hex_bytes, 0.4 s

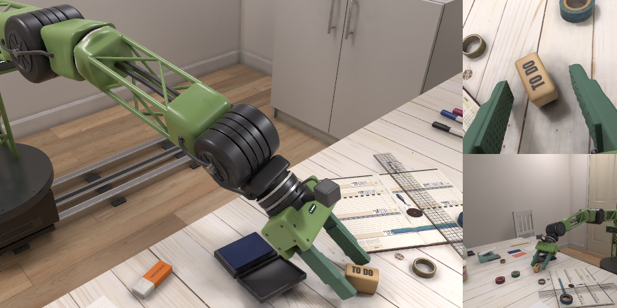R 175 487 438, 68 62 -39, -49 0 -87, 57. Base. Camera 506, 1 55 84, 100 -1 0

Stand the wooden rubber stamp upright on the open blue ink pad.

800800800800800800D6A800800800
